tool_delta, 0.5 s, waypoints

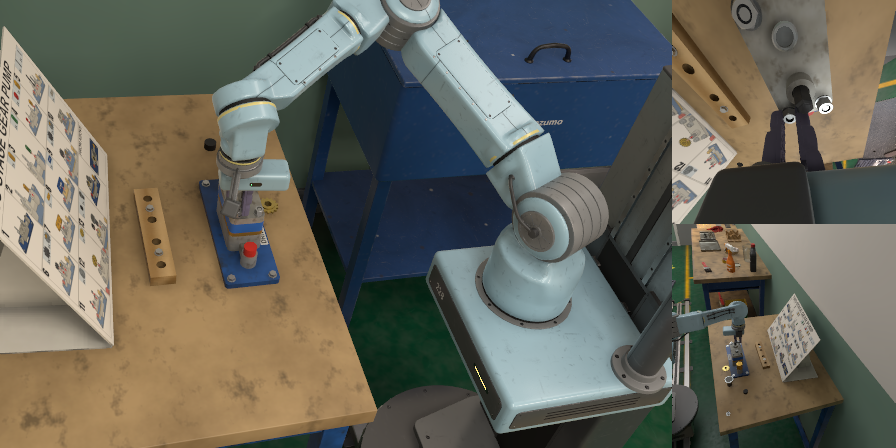R 9 970 1001, 1 100 -1, 99 -1 17, 12. Camera 1071, 12 69 71, 98 -17 0

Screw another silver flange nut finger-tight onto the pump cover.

R500500500500500500510
